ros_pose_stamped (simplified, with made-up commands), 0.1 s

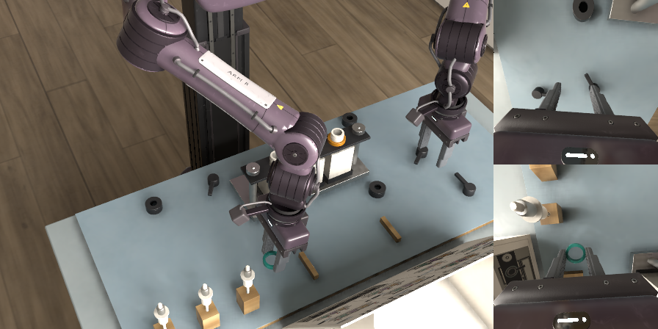R 591 -199 919, 1 -14 -99, -100 1 -1, 35. L 515 223 925, 0 -1 -100, -100 0 0, 52. Base. Camera 1178 -545 1933, -60 30 -74, 45 89 -1
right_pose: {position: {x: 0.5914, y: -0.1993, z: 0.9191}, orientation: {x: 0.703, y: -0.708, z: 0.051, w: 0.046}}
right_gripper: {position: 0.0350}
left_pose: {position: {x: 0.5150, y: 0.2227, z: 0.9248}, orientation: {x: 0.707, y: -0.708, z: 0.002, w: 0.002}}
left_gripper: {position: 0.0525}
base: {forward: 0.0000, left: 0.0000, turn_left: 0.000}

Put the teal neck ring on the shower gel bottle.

right_pose: {position: {x: 0.5537, y: -0.1784, z: 0.9535}, orientation: {x: 0.703, y: -0.708, z: 0.049, w: 0.049}}
right_gripper: {position: 0.0252}
left_pose: {position: {x: 0.5147, y: 0.2227, z: 0.9251}, orientation: {x: 0.707, y: -0.708, z: 0.002, w: 0.002}}
base: {forward: -0.0001, left: 0.0000, turn_left: 0.000}
